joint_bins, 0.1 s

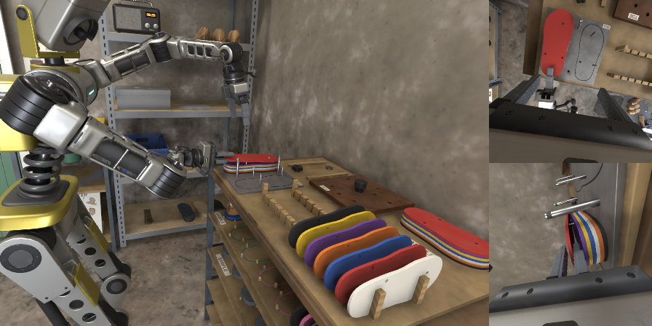R joints 53 -4 -92 74 -35 -72 8, 544 133 76, 98 16 -7, -7 0 -100, 13. L joints 116 15 -109 72 -72 81 -123, 550 69 241, 21 1 -98, 7 -100 0, 110. Torso joints 430. Base. Camera 249 -863 439, 31 88 -35, 95 -31 7

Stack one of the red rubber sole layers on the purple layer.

125 132 126 140 127 120 123 30 128 128 128 128 128 128 128 255 128 128 128 128
